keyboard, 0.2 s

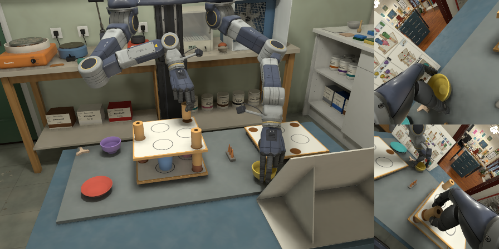R -17 462 986, 0 100 0, 35 0 -94, 25, tips 15 26 124, 23 65 125, 7 68 125, -10 43 56, -22 42 51. L 232 596 768, -1 100 0, 17 0 99, 95, tips 15 8 124, 23 -102 126, 7 -102 125, -10 -40 66, -22 -39 59. Base. Camera 649, -2 48 88, 100 3 0

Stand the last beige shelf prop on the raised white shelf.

R> d1 x15 L> x1
